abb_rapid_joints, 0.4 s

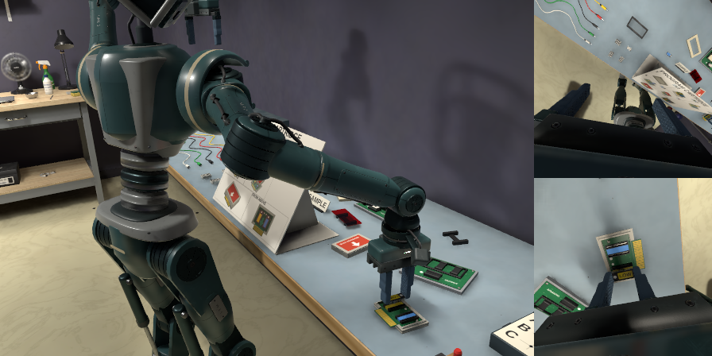R joints 97 129 -121 98 -98 66 -91, 100 -622 39, 0 2 -100, -88 47 1, 35. L joints 152 37 -119 97 -43 99 -129, 374 184 483, 0 0 -100, 0 -100 0, 110. Torso joints 472. Base. Camera -640 -963 585, 70 63 -35, 66 -75 -5
T_ROB_R: MoveAbsJ [97.4,129.5,-121.1,98.0,-97.8,65.9,-90.7], vmax, fine, tool0;
T_ROB_R: g_MoveTo 35.1;
T_ROB_L: MoveAbsJ [152.2,37.5,-118.8,97.3,-42.5,98.9,-128.9], vmax, fine, tool0;
T_ROB_L: g_MoveTo 110.0;
Set_torso [472.1];
Set_base [0.0,0.0,0.0];

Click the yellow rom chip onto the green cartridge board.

T_ROB_R: MoveAbsJ [97.7,129.2,-122.2,97.6,-97.9,64.9,-90.4], vmax, fine, tool0;
T_ROB_R: g_MoveTo 0.2;
